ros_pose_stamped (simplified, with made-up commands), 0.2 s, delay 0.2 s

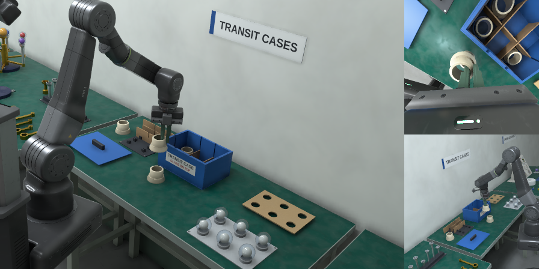R 466 -188 955, 0 0 -100, 45 -89 0, 7. Base. Camera -908 -827 1729, 84 31 -44, 39 -91 11
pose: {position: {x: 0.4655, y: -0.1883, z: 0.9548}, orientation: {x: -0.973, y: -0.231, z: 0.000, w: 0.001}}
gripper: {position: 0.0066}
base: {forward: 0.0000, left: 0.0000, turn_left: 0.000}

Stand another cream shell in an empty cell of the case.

pose: {position: {x: 0.5289, y: -0.2619, z: 0.9719}, orientation: {x: -0.973, y: -0.231, z: -0.001, w: -0.001}}
gripper: {position: 0.0040}
